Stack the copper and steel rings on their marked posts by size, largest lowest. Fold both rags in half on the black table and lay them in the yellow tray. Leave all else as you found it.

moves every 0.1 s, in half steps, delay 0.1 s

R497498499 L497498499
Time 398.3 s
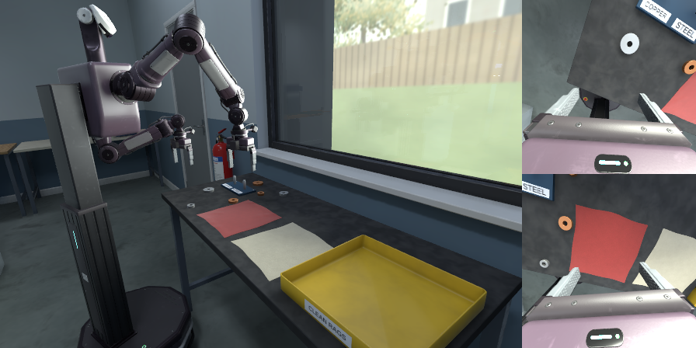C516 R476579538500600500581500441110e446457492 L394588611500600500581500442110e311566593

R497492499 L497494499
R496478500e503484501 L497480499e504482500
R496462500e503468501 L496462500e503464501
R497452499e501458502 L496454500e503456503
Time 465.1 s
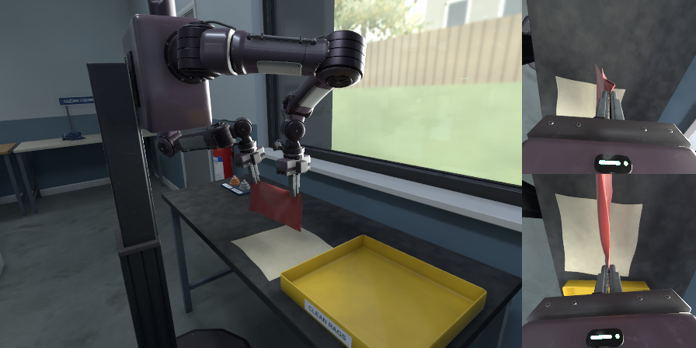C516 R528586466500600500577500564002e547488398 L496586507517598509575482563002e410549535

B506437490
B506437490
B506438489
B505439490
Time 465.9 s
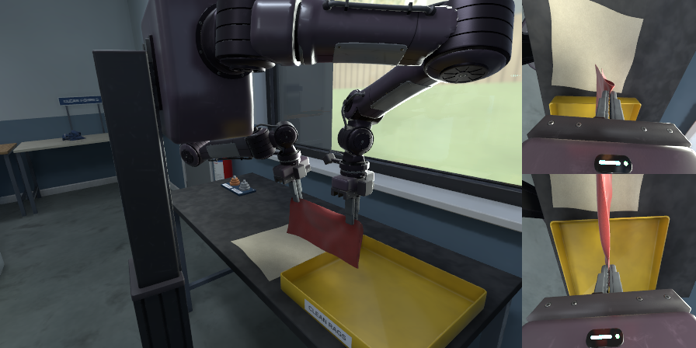C516 R557586417500600500581500559002e570488351 L527586459517598508579482559002e442549495

B505451492
B505455492
B504459493
B504463494
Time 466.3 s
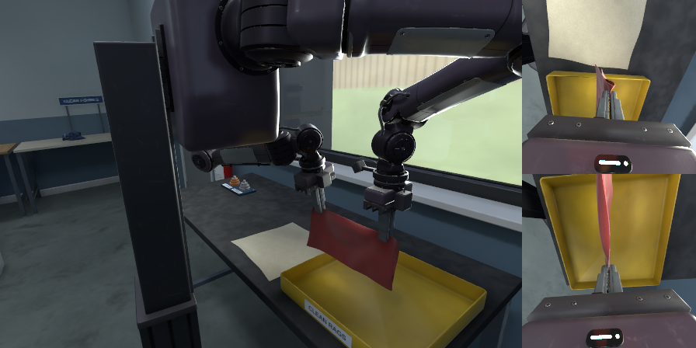C516 R570586393500600500582500557002e582488325 L542586436517598507581482556002e458549473

B503468495
B502474495
B502479496
B502484498
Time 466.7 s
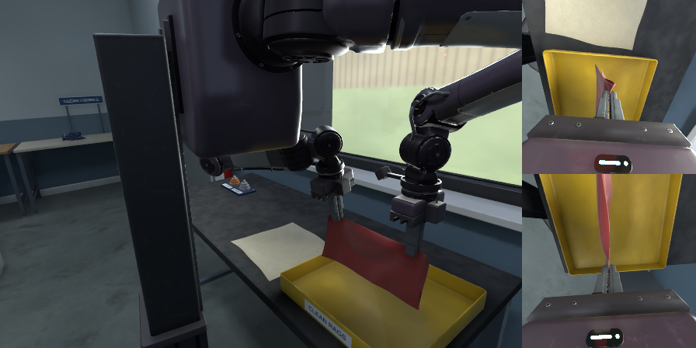C516 R576586380500600500583500556002e586488315 L548586424517598507581482555002e464549464

B501490499
hold
hold
hold
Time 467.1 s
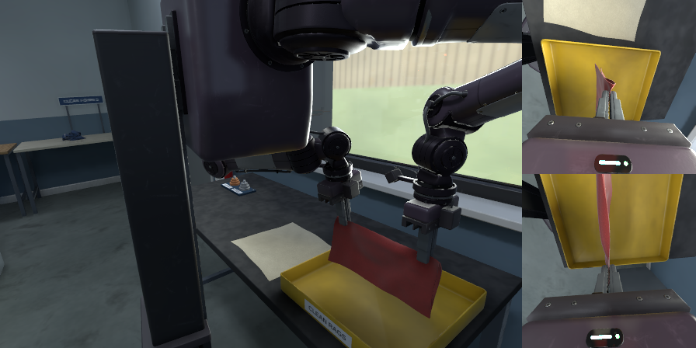C516 R578586376500600500583500555002e588488310 L551586420517598507582482555002e467549460

hold
hold
hold
hold
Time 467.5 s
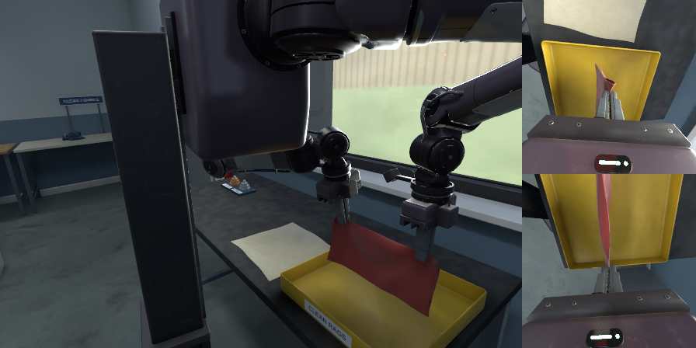C516 R578586376500600500583500555002e588488310 L550586420518598507582482555002e467549460

hold
hold
R494522507 L492522508498500505500
R496548515 L492548512496498511500
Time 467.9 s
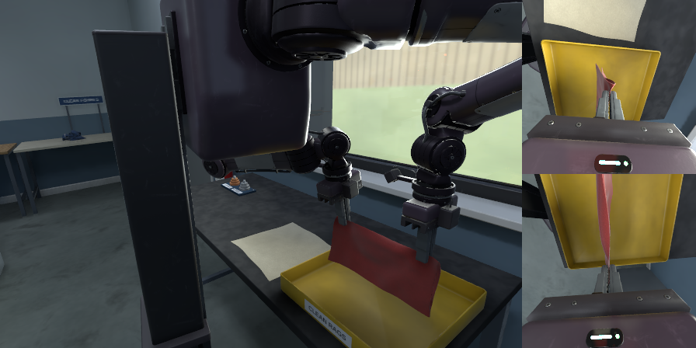C516 R578586376500600500583500555002e588488310 L551586420517598507582482555002e467549460

R507560521 L503558518495498513500
R523560527 L517558525495500513500
R535554531 L530556529495500513500
R539548531 L537550530496500511500
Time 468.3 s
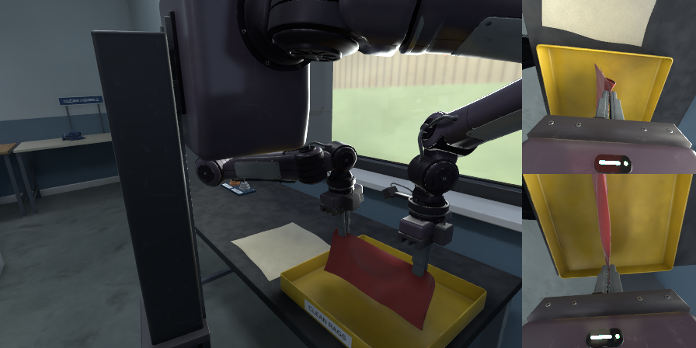C516 R580599381500600499583500555002e589494317 L552598424508600503582492556002e464552447

R541544530 L541544530497500508500
R541544530 L541542528498500505500
R539542529e497518545 L536542528499500503500
R536540528e496518545 L536542528
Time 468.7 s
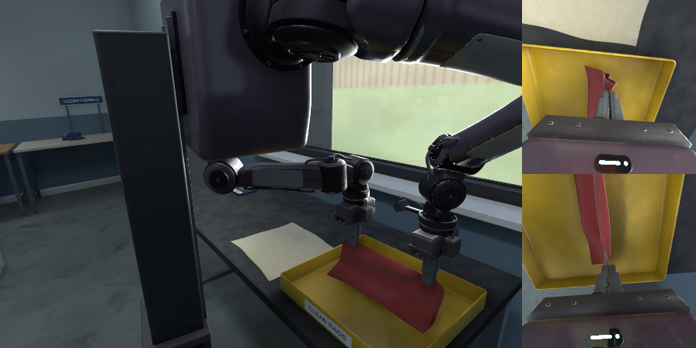C516 R590610387500600500583500555002e589500325 L561609431500600500583500556002e473554436

R538538527e493518544 L537540525
R538540527 L538540527
R537542525 L538540527
R535540526502500499524 L535540526499500498524
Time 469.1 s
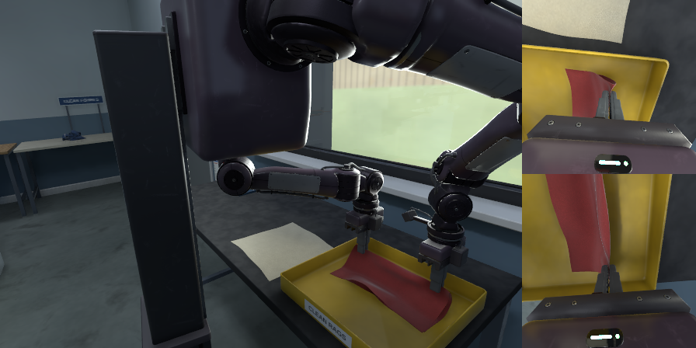C516 R599619393500600500583500555002e587504336 L570619437500600500583500556002e482553431

R532534523 L533534525
R526528519 L528528520
R514516512 L516514511502500499500
hold
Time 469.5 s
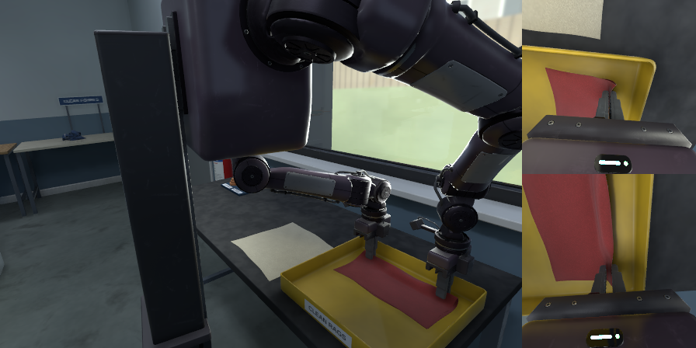C516 R607628399500600500583500556017e583510346 L578628442500600499583500556004e492551429

L496498500
hold
hold
hold
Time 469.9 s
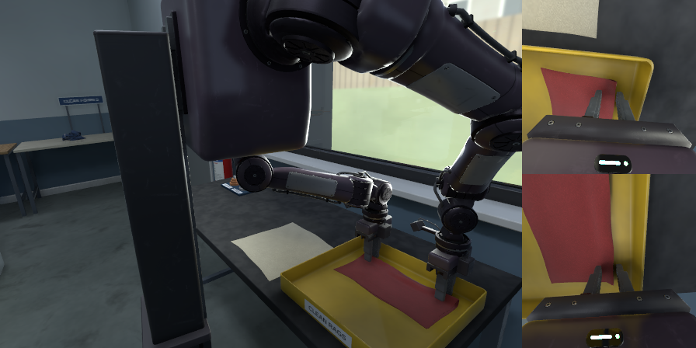C516 R607628399500600500583500555026e583511347 L578628442500600500583500556026e492551429

hold
hold
hold
L496498502
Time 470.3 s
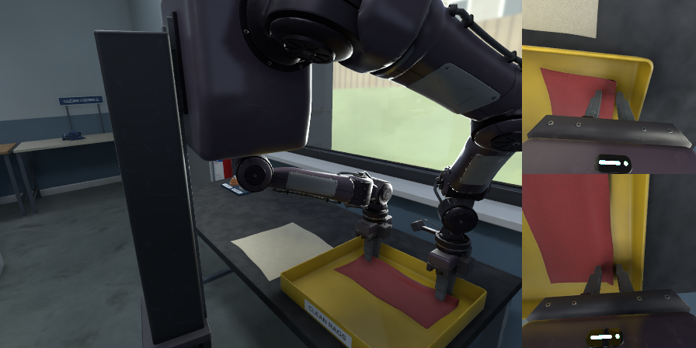C516 R607628399500600500583500555026e583511347 L579628442500600500583500556026e492551430

hold
hold
hold
R497476499 L497478499
R497452499 L497454499
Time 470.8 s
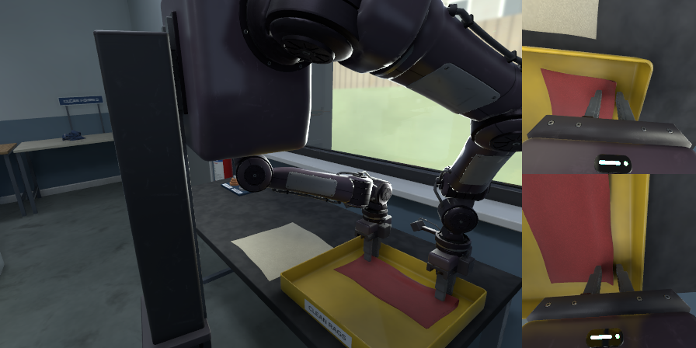C516 R607628399500600500583500555026e584509346 L578628443500600500583500556026e492551430

R497430497 L495436498
R491418493500500500512 L486430493500500500509
R469432479500502500500 L471438484500502500500
R444456461498504501525e513472449 L454454474500504500522
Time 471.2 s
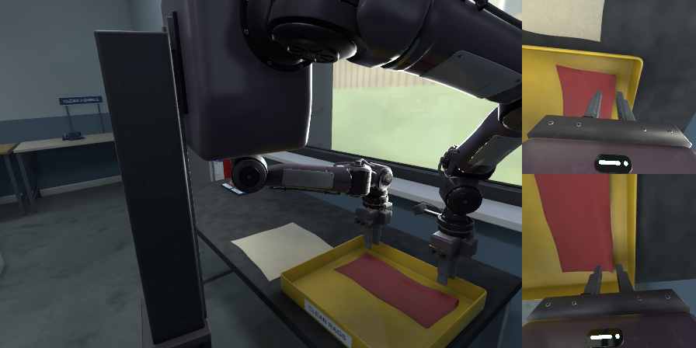C516 R607614399500600501583499555026e587503339 L577615442500600500583499556026e488552433

R428478450498506501500 L439472465500506500500
R422494445500506500528 L430488458498506501514
R422502445500506500500 L427496457499506503500
R428502448498506501500 L433500461501506502500
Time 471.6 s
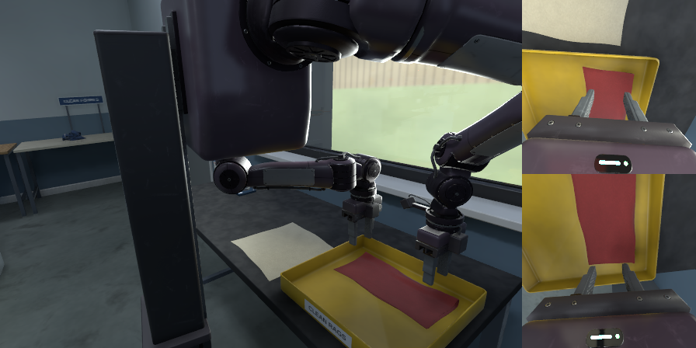C516 R592608388501600500585499552054e589499325 L565609435501600500585500553054e476554436

R441502460498504501500 L445502469500506500500
R460500474500502500500 L459502476
R478500485501502502500e500496489 L477500488500502500500
hold
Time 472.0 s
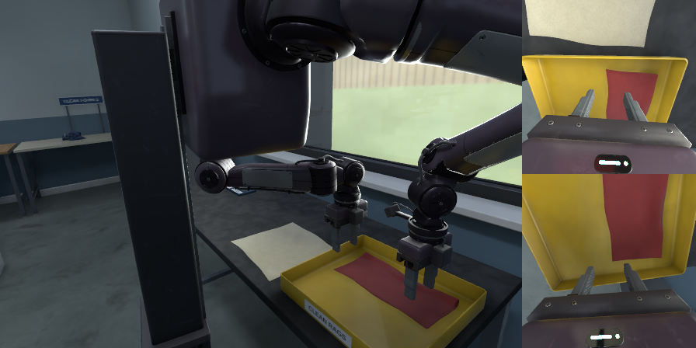C516 R580609379501600500587499549054e587500317 L553609427500600500587500549054e465554439

L498500501
hold
hold
hold
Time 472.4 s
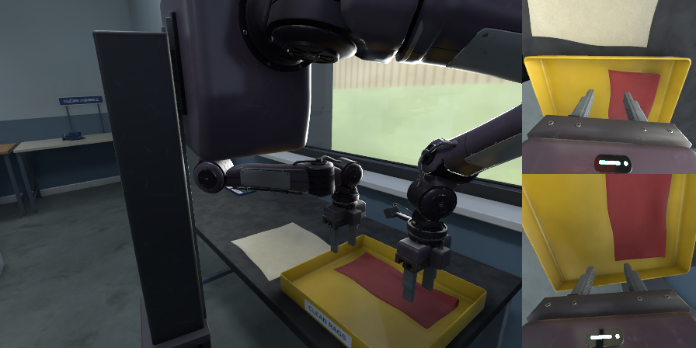C516 R579609379500600500587500549054e587499316 L552609427500600500587500549054e465554439

B499502500
B498509500
B496519501
B493529501
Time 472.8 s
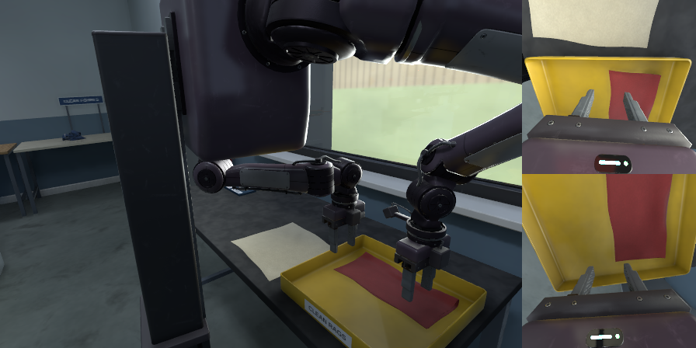C516 R578609379499600501587500549054e586499318 L551609427500600501587500549054e464554440

B490538501
B489546501
B488552501
B486557502
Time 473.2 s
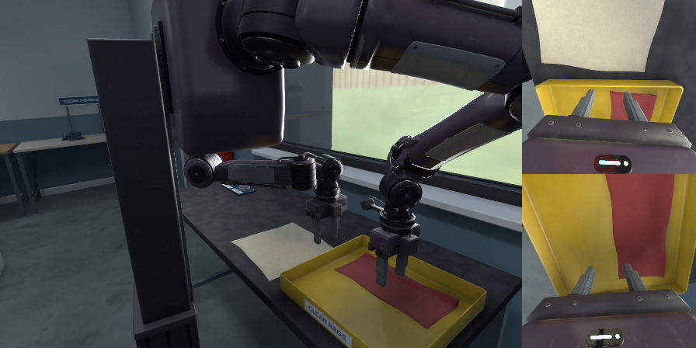C516 R568609394500600500587500549054e577500332 L541609442500600500587500549054e453554453

B485560502
B485562502
B485562501
B485560501
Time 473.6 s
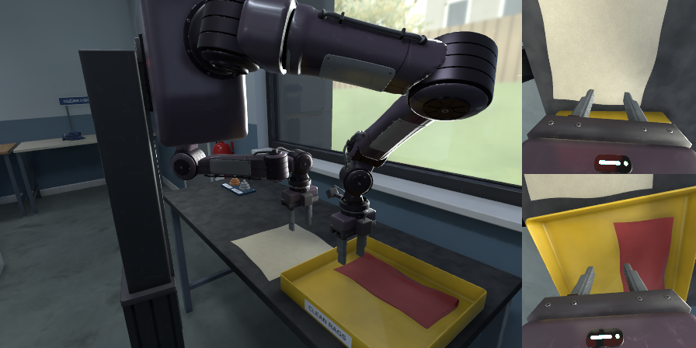C516 R552609416500600500587500549054e561499354 L524609464500600500587500550054e437554475

B486557502
B487553502
B489546501
B491539501
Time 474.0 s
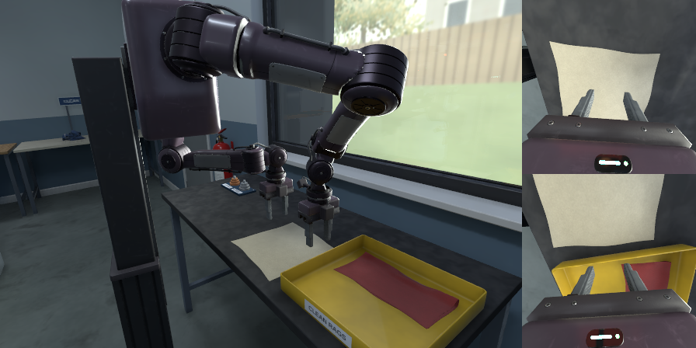C516 R535609438500600500587500550054e545499375 L507609486500600500587500550054e420554496

R500500496 B493531501
B495522500
L500498496 B497511500
hold
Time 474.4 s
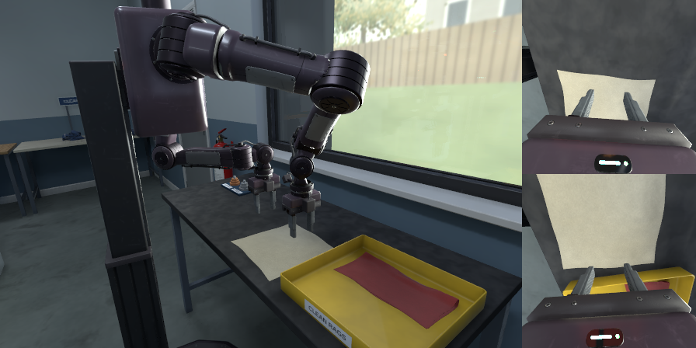C516 R526609450500600500587500550054e536499387 L498609498500600500587500550054e411554508

hold
hold
hold
hold
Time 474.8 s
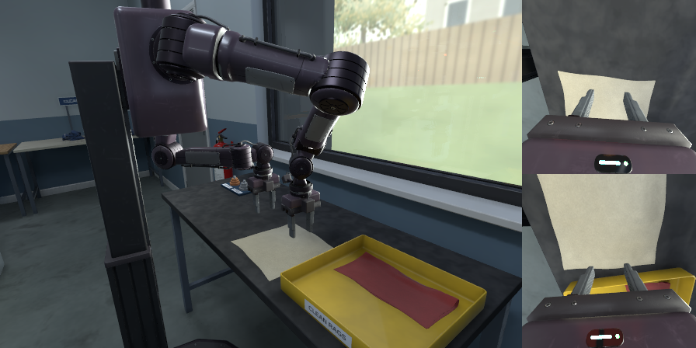C516 R526609449500600501587500550054e535500388 L499609497500600500587500550054e411554508

hold
hold
hold
hold
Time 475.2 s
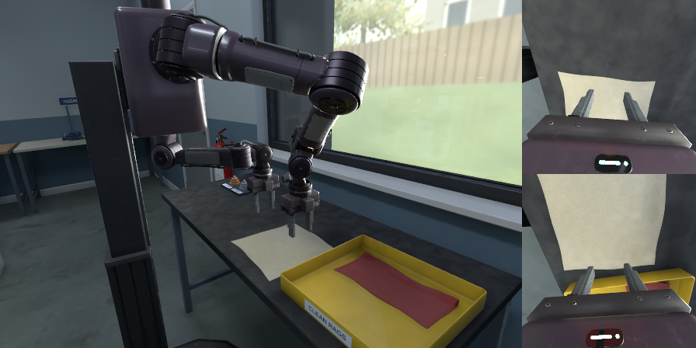C516 R526609450500600500587500550054e535500388 L498609498500600500586500550054e410554508

R501520493 L502520495
R503542488 L502542490
R503562481500502500500 L504562485500502500500
R507574480 L508574483
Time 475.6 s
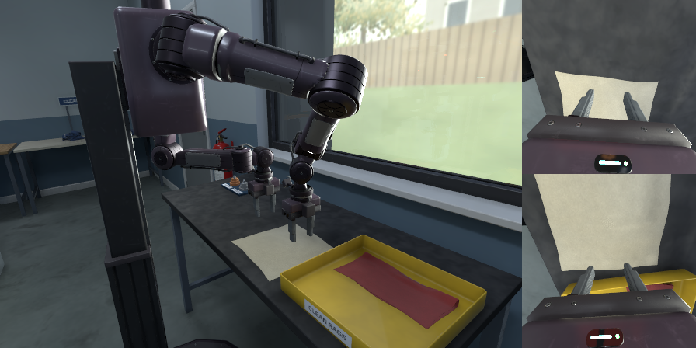C516 R527615448500600500587500550054e534504388 L499615496500600500587500550054e412554503

R504570483 L507568486
R501554491 L504554494
R499536498499502498500 L499538498
R498524501499502498491e498510516 L496524500499502498491
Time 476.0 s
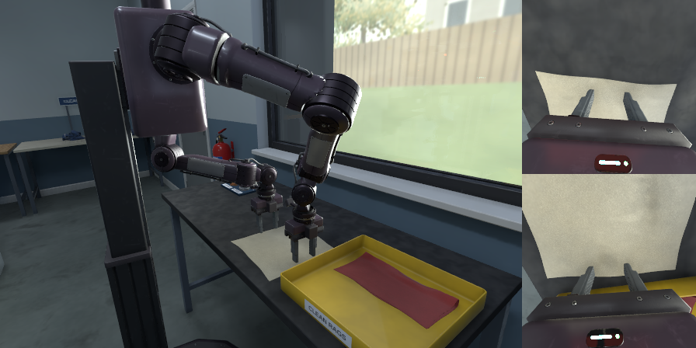C516 R528629445499600500587500549054e532509389 L501629494500600500587500549054e414554497

L494510502
R496504500500500500490 L494504502500500500490
R495504498 L496504500
R495504498500500500490 L494504501
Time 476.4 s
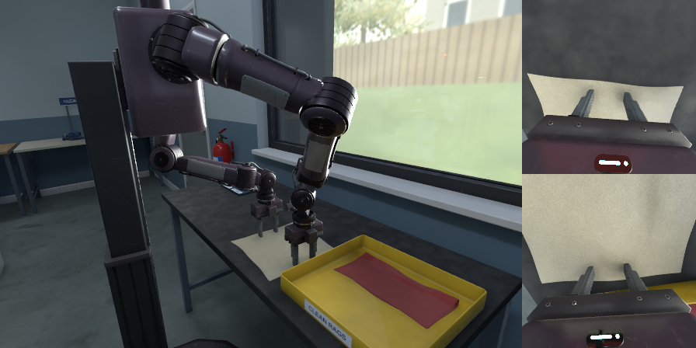C516 R528631445500600500587500549046e532510391 L500631493500600500587500549047e414554495

R495504498500500500490 L494504501500500500490
R494504496500500500490 L494504501500500500490
R495504498500500500490 L494504501500500500490
R495504498500500500490 L494504501500500500490
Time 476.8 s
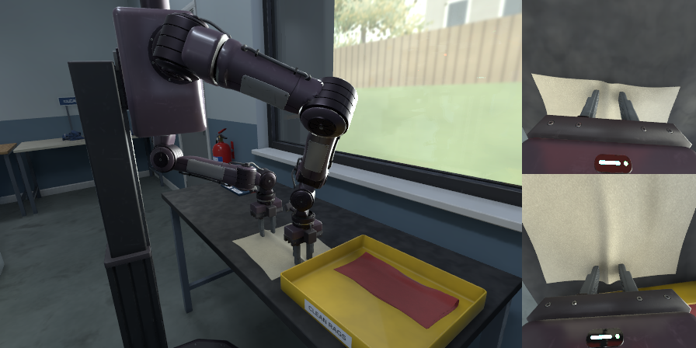C516 R527631445500600500587500549029e532510391 L500631493500600500587500549029e414554495

R497504497500500500490 L494504501500500500490
R497504497500500500490 L494504501500500500490
R497504497500500500491 L494504501500500500491
R495504498500500500492 L494504501500500500491
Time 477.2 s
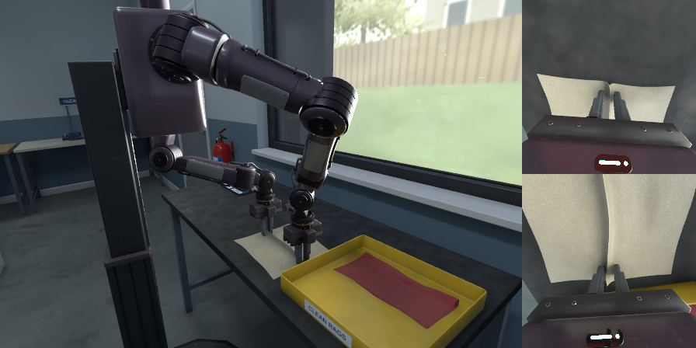C516 R527631445500600500587500549017e532510390 L499631493501600500587499549017e413554495

R497504497500500500495 L494504501
R495504498 L494504501501500502495
R494504496 L494504501
L493504499498500501500
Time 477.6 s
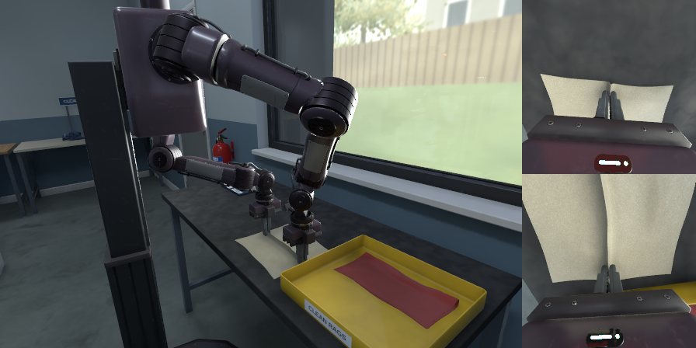C516 R526631444500600500587500549003e532510390 L499631493501600501587499549003e413554496

hold
hold
R491478493 L488478497
R485452491 L484450494
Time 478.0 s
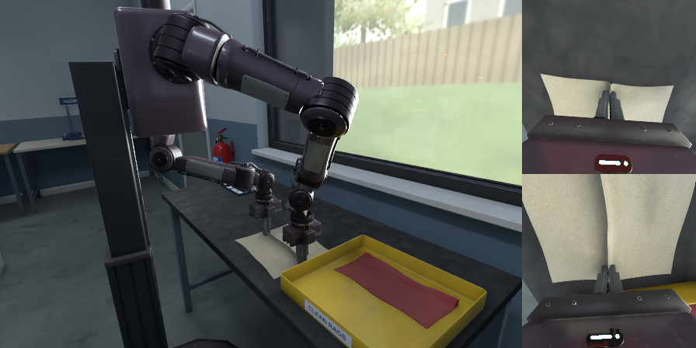C516 R526631444501600500587499549003e532510390 L499631493501600500587499549002e413554495

R489428494 L484428494
R483416492 L482418495
R483412492e509454475 L485414496502500499500
R489416494 L488416497503500497500
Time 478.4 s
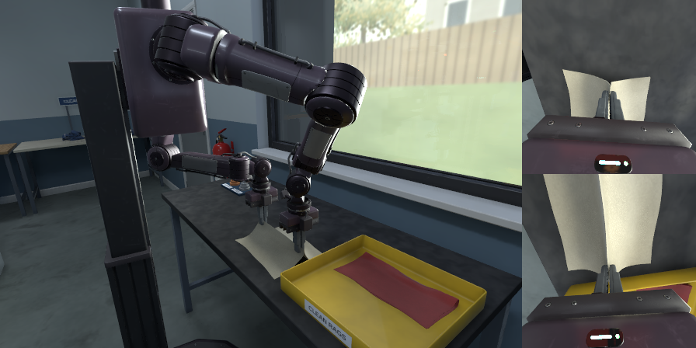C516 R523615442500600501587499549003e533501381 L496615491501600500587499549002e409554508

R501434502 L502434504502500495500
R515456509 L518456512502500495500
R534494518 L536494522500500500500
R547528528 L545528529498500505500
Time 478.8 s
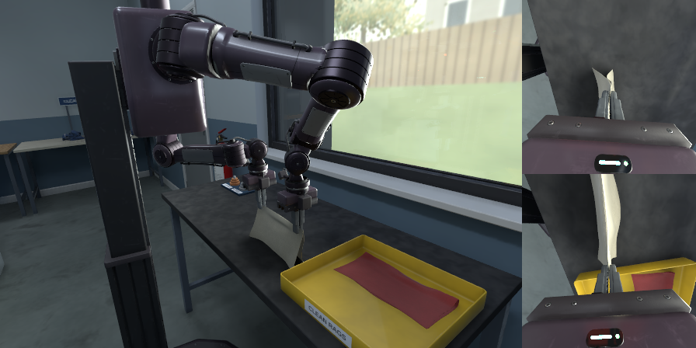C516 R523603443500600500587500549003e534496379 L497603492504600502587495549002e411553514

R550542531 L548542530499500507500
R549544529 L547542528500500504500
R544542527 L542542527
R540540526e502514545 L540542526
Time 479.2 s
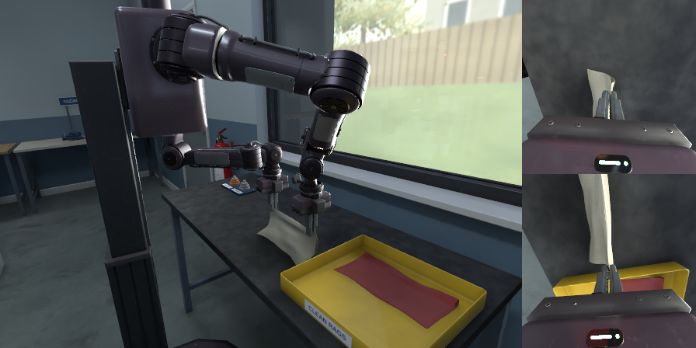C516 R535611449500600500587500549003e535500387 L508611498500600500587500549002e420554506

R539540525 L540540526
R542538526 L542540526
R541540524 L542540527
R538538523 L539538525
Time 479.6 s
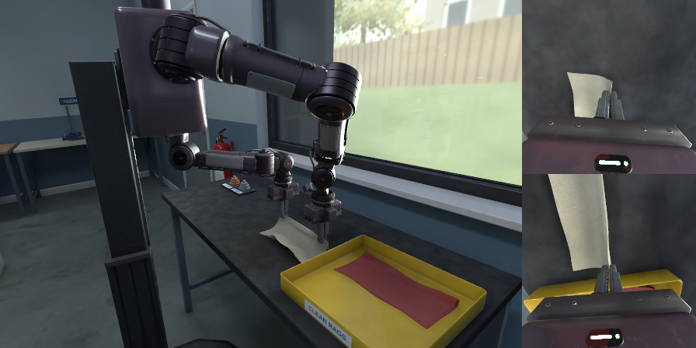C516 R545620455500600500587500549003e535504397 L517620503499600500587500549002e430553499

R521522513 L522522515e529494501
R504504505 L504506505e504498509
R498498501500500500525 L497500503499500498526e500500511
R509510505 L508510508
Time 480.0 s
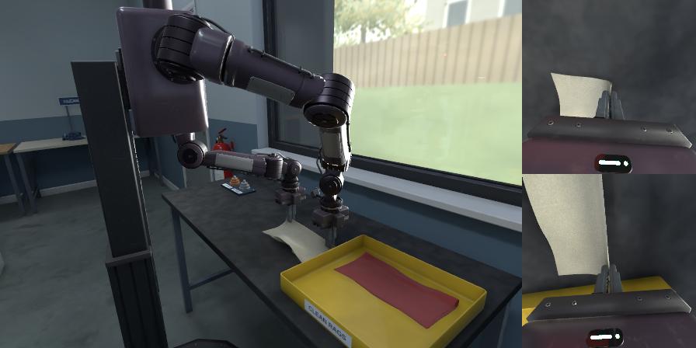C516 R550626458500600500587500549003e534507403 L523626506500600500587500549003e435552499

R522522515 L522522515
R521518513 L521518513
hold
R500496500 L499496503
